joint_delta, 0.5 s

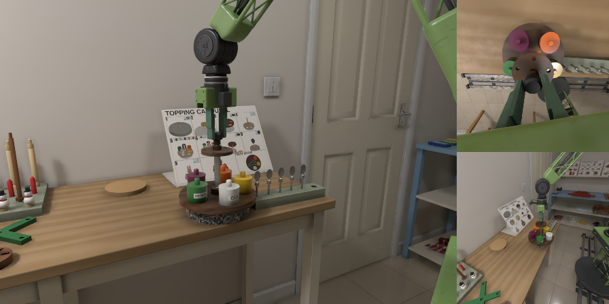R joints -5 23 113 0 44 -169, 724 56 216, 0 0 -100, -11 -99 0, 31. Torso joints 611. Base. Camera 154 669 376, 64 -74 -23, -76 -65 0

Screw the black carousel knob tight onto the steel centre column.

R500499500500500560469 B500500500
